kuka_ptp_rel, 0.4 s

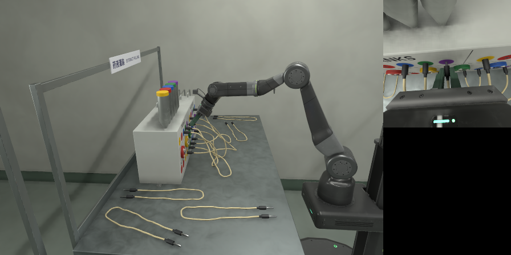R joints 13 36 58 11 49 -18, 734 -190 213, 61 0 -79, 0 -100 0, 13. Torso joints 341. Base. Camera 547 1106 686, 14 -92 -36, -99 -13 -5

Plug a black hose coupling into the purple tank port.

PTP_REL {A1 -0.56, A2 3.00, A3 -4.16, A4 -0.56, A5 -0.07, A6 1.04}
GRIP(0.0)
SET_base({forward -0.5, left 0.1, turn_left -0.02})
